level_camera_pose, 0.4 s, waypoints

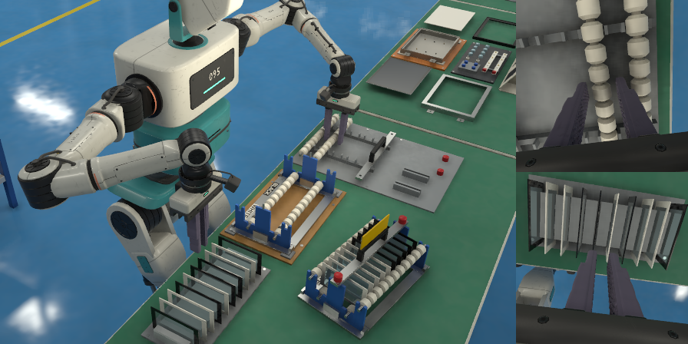R -107 942 999, 0 100 0, -51 0 -86, 15. L 277 1090 1666, 0 100 0, -86 0 51, 37. Base. Camera 1116, 2 60 80, 100 -3 0
R473735500500600500449500414015 L569772667500600500414500551037 B500500500

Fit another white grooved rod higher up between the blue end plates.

L569772667500600500414500550000
